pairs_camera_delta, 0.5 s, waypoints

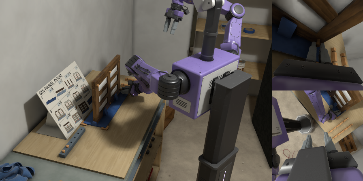R 189 -343 1794, -28 93 26, -69 -38 62, 40. L -84 -1 2074, -76 12 63, 27 -83 48, 14. Base. Camera 1924, 3 -87 -49

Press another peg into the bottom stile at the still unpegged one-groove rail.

R: position x=-1 y=+0 z=+0 rotation rx=+0.0 ry=+0.1 rz=-0.2 | L: position x=-9 y=-1 z=+2 rotation rx=+0.1 ry=+0.4 rz=-0.2 grip=+15 | base forward=+0 left=+0 turn_left=+0.0
